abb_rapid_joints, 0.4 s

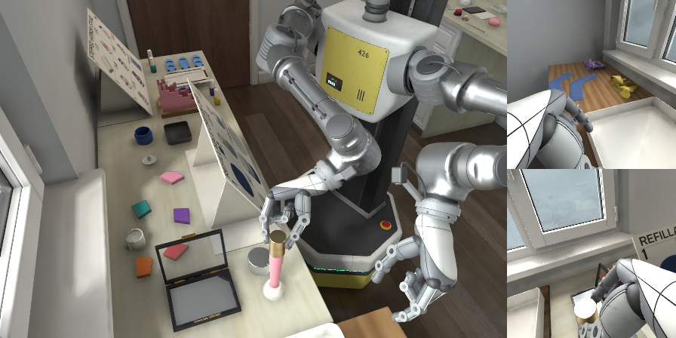R joints 112 -7 -82 44 -124 88 -30, 684 280 944, 60 33 -73, 49 -87 1, 14, tips 15 29 134, 17 70 135, 7 48 68, -11 46 60. L joints 63 97 -51 102 -116 67 -75, 644 498 981, 50 -24 -83, -43 -90 0, 35, tips 13 -15 134, 16 -86 136, 7 -47 80, -11 -44 71. Torso joints 555. Base. Camera 1007 582 1558, -47 -55 -69, -76 66 0
T_ROB_R: MoveAbsJ [112.1,-6.6,-82.0,44.4,-124.1,88.4,-30.4], vmax, fine, tool0;
T_ROB_R: g_MoveTo 13.7;
T_ROB_R: Set_thumb [15.1,29.4,133.8];
T_ROB_R: Set_index [17.1,70.2,135.4];
T_ROB_R: Set_middle [7.1,48.5,67.9];
T_ROB_R: Set_ring [-10.7,46.1,60.5];
T_ROB_L: MoveAbsJ [63.0,96.8,-51.3,101.6,-115.6,66.9,-75.0], vmax, fine, tool0;
T_ROB_L: g_MoveTo 35.2;
T_ROB_L: Set_thumb [12.8,-15.0,133.7];
T_ROB_L: Set_index [16.2,-86.1,135.6];
T_ROB_L: Set_middle [7.1,-46.7,80.0];
T_ROB_L: Set_ring [-10.8,-43.6,70.9];
Set_torso [555.0];
Set_base [0.0,0.0,0.0];

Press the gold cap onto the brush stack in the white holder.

T_ROB_R: MoveAbsJ [112.2,-6.8,-81.9,43.7,-123.8,88.3,-31.2], vmax, fine, tool0;
T_ROB_R: g_MoveTo 0.6;
T_ROB_R: Set_thumb [15.1,69.6,115.7];
T_ROB_R: Set_index [24.7,27.4,112.5];
T_ROB_R: Set_middle [7.1,47.7,68.5];
T_ROB_R: Set_ring [-10.7,45.3,60.9];
T_ROB_L: MoveAbsJ [63.1,96.6,-51.3,101.4,-115.6,66.9,-75.1], vmax, fine, tool0;
T_ROB_L: g_MoveTo 35.5;
T_ROB_L: Set_thumb [13.1,-15.0,133.8];
T_ROB_L: Set_index [16.7,-86.6,135.6];
T_ROB_L: Set_middle [7.1,-46.7,80.2];
T_ROB_L: Set_ring [-10.8,-43.4,70.3];
Set_base [-0.1,-0.2,0.0];
